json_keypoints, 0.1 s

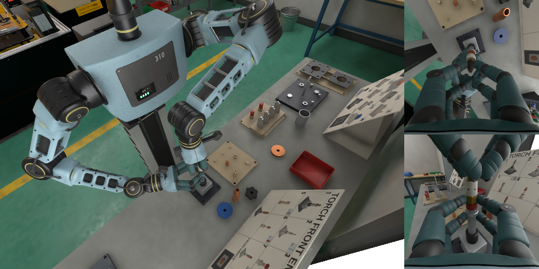R 356 -49 139, 53 85 0, 85 -53 -1, 10, tips 19 -13 130, 19 13 131, -19 14 131, -19 -13 131. L 353 -63 206, 0 0 -100, 93 -37 0, 7, tips 18 10 131, 19 -13 131, -19 -5 128, -19 6 128. Base. Camera 621 -243 782, -47 39 -79, 70 72 -6
{"right": {"points": [292.5, -151.0, 138.1, 343.3, -41.3, 138.7, 368.7, -57.1, 138.6], "thumb": [18.6, -13.2, 130.3], "index": [18.6, 12.9, 130.8], "middle": [-18.6, 13.7, 130.8], "ring": [-18.6, -13.2, 131.0]}, "left": {"points": [353.8, -63.2, 326.1, 365.9, -67.8, 206.0, 340.8, -57.9, 206.1], "thumb": [18.5, 9.9, 130.6], "index": [18.6, -13.3, 130.5], "middle": [-18.6, -5.1, 128.3], "ring": [-18.6, 5.6, 128.4]}, "base": [0.0, 0.0, 0.000]}

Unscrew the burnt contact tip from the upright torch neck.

{"right": {"points": [291.7, -151.8, 138.7, 346.7, -44.7, 138.7, 363.7, -55.3, 138.6], "thumb": [18.6, 10.6, 118.6], "index": [18.6, -27.7, 99.0], "middle": [-18.6, -27.2, 100.4], "ring": [-18.6, 27.3, 98.5]}, "left": {"points": [365.2, -62.3, 326.6, 374.4, -58.5, 206.6, 355.6, -65.4, 206.6], "thumb": [18.3, -5.8, 123.1], "index": [18.6, 9.3, 119.0], "middle": [-18.6, 10.5, 119.7], "ring": [-18.6, -9.5, 120.3]}, "base": [0.0, 0.1, 0.000]}
